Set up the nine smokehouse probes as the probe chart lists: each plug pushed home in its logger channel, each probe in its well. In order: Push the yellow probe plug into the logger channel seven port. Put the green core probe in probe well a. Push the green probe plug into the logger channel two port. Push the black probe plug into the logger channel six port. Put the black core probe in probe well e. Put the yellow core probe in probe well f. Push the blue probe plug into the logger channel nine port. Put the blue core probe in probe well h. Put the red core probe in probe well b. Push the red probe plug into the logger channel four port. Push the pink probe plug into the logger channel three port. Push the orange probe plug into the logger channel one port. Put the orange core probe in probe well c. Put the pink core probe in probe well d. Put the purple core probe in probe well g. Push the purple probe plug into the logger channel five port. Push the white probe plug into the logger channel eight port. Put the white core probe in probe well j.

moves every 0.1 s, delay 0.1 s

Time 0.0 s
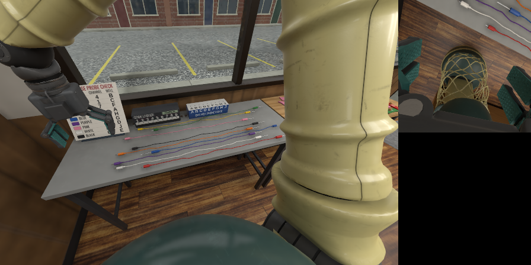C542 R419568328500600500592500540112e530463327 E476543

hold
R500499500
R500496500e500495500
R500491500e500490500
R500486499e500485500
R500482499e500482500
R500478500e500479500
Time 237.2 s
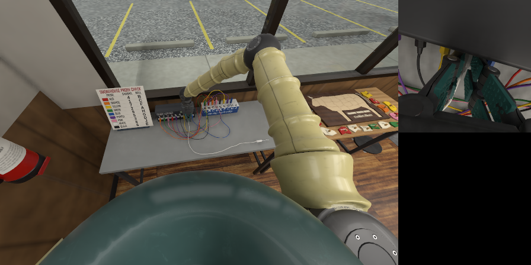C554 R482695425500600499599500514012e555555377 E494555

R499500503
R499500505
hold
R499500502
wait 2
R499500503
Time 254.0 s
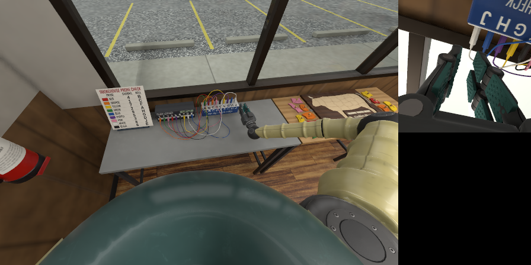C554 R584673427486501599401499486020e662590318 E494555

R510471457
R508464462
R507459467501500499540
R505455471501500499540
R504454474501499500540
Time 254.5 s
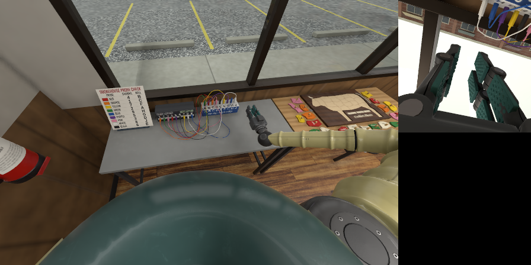C554 R588654408487501599401500487046e675581296 E494555

R503459479501499500540
R503467483501500500540
R501481491500500500536
hold
hold
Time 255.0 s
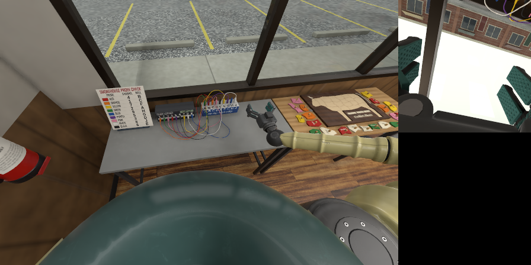C554 R589640401486501599401500486112e680578282 E494555

hold
hold
hold
hold
hold
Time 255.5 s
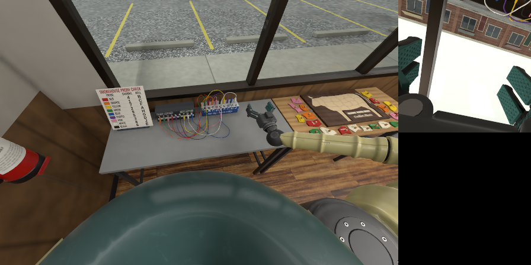C554 R589640401486500599401500486112e680578282 E494555

hold
hold
R499499499
hold
hold
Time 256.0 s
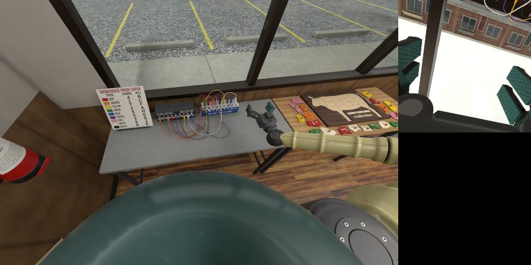C554 R589640401486500599401500486112e680578282 E494555

hold
hold
hold
hold
hold
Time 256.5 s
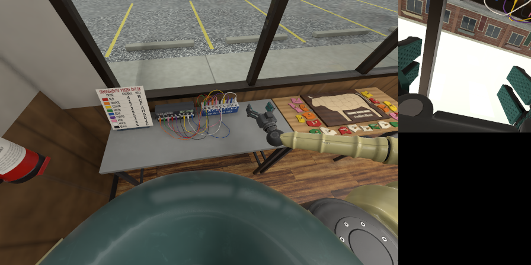C554 R589640401486500599401500486112e680578282 E494555

done
